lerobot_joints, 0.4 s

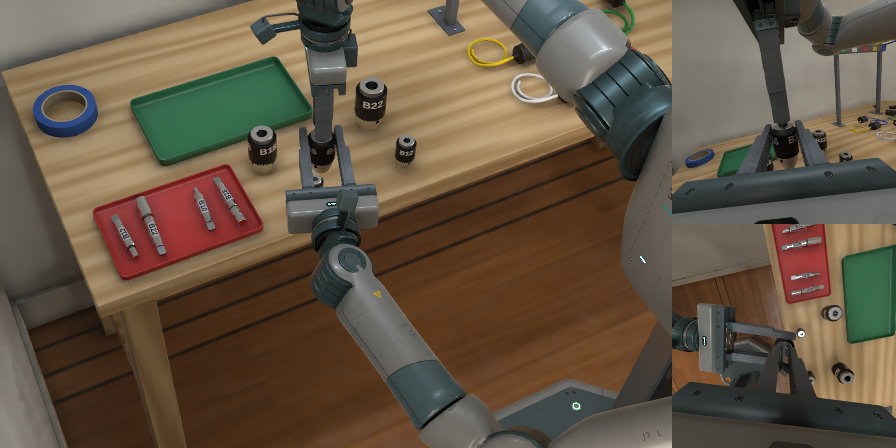R joints -33 99 52 122 -74 102 -120, 413 -477 244, -1 0 -100, -34 -94 1, 16. L joints 59 -16 -75 72 -54 30 -70, 412 -484 209, -34 -94 2, -94 34 0, 42. Torso joints 688. Camera 870 407 1242, -30 -55 -78, -89 45 3
{"right_j1.pos": -33.2, "right_j2.pos": 99.3, "right_j3.pos": 51.8, "right_j4.pos": 121.9, "right_j5.pos": -73.5, "right_j6.pos": 101.6, "right_j7.pos": -120.1, "right_grip.pos": 13, "left_j1.pos": 58.6, "left_j2.pos": -16.4, "left_j3.pos": -75.1, "left_j4.pos": 72.5, "left_j5.pos": -54.0, "left_j6.pos": 30.3, "left_j7.pos": -69.5, "left_grip.pos": 33, "t1.pos": 687.8}

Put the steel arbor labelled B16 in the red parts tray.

{"right_j1.pos": -31.1, "right_j2.pos": 100.5, "right_j3.pos": 52.8, "right_j4.pos": 120.5, "right_j5.pos": -71.2, "right_j6.pos": 103.6, "right_j7.pos": -120.1, "right_grip.pos": 0, "left_j1.pos": 56.7, "left_j2.pos": -16.5, "left_j3.pos": -74.7, "left_j4.pos": 71.4, "left_j5.pos": -54.0, "left_j6.pos": 31.3, "left_j7.pos": -71.7, "left_grip.pos": 25, "t1.pos": 688.1}
